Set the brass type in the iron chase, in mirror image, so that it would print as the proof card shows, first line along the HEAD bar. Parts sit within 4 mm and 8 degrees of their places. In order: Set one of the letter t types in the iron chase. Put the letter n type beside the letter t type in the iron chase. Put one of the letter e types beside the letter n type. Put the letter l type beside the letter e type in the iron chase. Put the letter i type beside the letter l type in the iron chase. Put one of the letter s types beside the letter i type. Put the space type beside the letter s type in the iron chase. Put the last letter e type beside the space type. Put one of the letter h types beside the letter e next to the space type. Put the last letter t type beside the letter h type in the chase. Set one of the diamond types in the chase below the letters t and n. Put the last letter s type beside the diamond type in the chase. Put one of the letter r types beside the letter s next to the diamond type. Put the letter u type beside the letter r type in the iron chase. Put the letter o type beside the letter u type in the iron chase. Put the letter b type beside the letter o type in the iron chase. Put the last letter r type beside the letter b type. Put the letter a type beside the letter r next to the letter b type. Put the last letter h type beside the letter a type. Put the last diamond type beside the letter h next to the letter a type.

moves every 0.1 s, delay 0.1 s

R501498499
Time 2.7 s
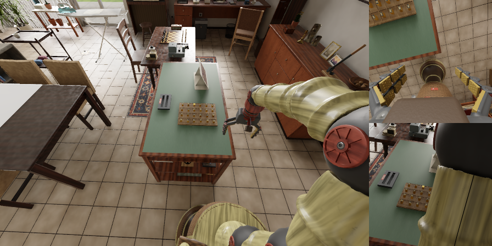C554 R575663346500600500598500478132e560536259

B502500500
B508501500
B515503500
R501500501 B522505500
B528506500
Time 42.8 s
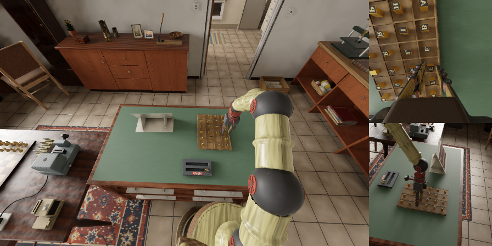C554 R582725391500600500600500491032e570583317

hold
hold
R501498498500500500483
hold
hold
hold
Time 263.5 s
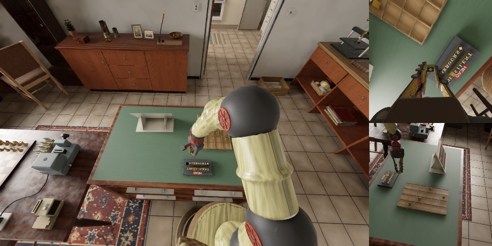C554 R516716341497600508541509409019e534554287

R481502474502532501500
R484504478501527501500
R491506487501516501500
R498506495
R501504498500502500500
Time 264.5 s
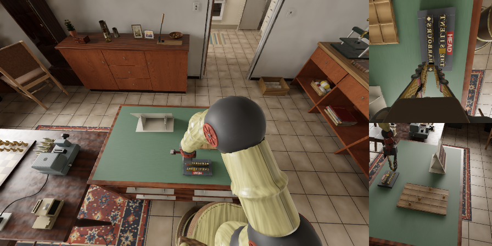C554 R508720330500599512497512401019e528556283

R501499499
R501501499
R501503499
R501504499
R501504499
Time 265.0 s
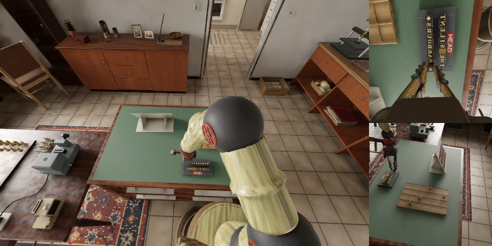C554 R508721330500599512498512401019e528557284

R502504499
R502503499
R502502499
R501502499
R501502498499500500500
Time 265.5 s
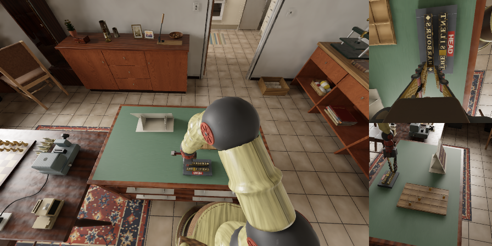C554 R509724330500599512497512401019e527559286

R501501497498500500500
R501501499495500500500
R501502501493500500500
R501504502492500500500
R501503500494500500500
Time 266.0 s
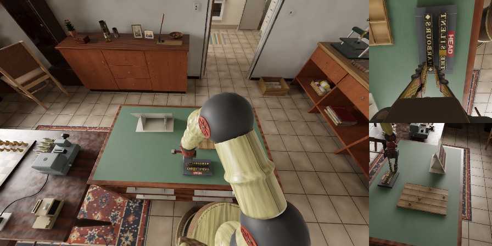C554 R509726331501600502497502400019e527561291

hold
R501498499500500501500
hold
hold
R500498499500500500510
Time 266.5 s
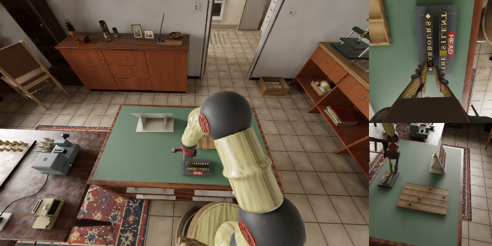C554 R509726331500600500497500400019e527561292

R500498498500500500507
hold
hold
R501499500
hold
hold
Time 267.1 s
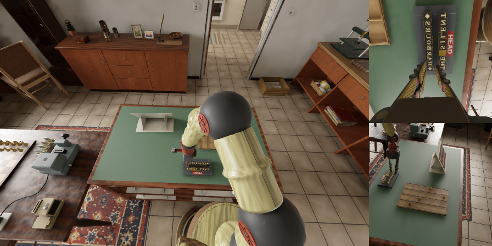C554 R509726331500600500497500400027e527561292

hold
hold
hold
R500491499
R501483499500500500540
R506476497500500500540
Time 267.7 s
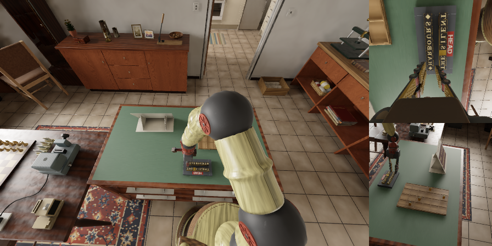C554 R509723331500600500497500400027e528559290

R513474495500500500540
R524475492500500500540
R532479491500500500540
R535482490500500500540
R532484490500500499540
